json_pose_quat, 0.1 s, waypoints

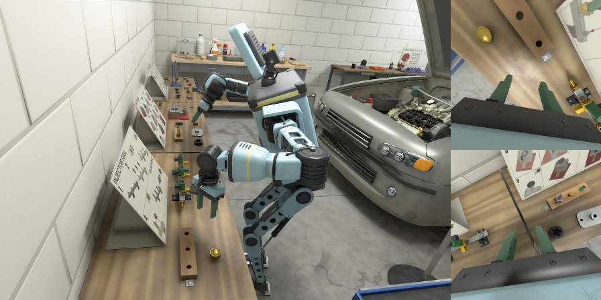R 452 -63 196, 50 1 -87, 2 -100 0, 40. L 299 533 93, 1 0 -100, 79 -61 0, 56. Base. Camera 224 1305 729, 3 -89 -45, -99 -8 8
{"right": {"position": [0.452, -0.063, 0.196], "rotation": [0.001, -0.966, -0.009, -0.258], "gripper": 0.040}, "left": {"position": [0.299, 0.533, 0.093], "rotation": [0.000, -0.898, -0.439, -0.003], "gripper": 0.056}, "base": [0.000, 0.000, 0.000]}

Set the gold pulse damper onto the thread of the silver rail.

{"right": {"position": [0.453, -0.062, 0.196]}, "left": {"position": [0.256, 0.632, 0.074], "rotation": [0.003, -0.783, -0.622, 0.001]}, "base": [0.000, 0.001, 0.001]}
